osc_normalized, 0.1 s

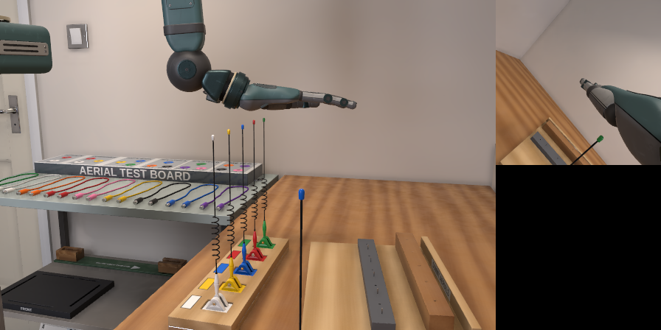R 306 -498 217, 20 -43 -88, 37 -80 47, 30, tips 55 104 74, 27 143 97, 4 153 102. Base. Camera -522 -756 342, 90 40 -19, 40 -92 -1

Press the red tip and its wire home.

[-0.085, -0.015, 0.001, 0.002, 0.001, -0.037, 0.39, 0.000, 0.000, 0.000, 0.000, 0.000, 0.000, 0.000, 0.000, 0.000, 0.000, 0.000, 0.000]
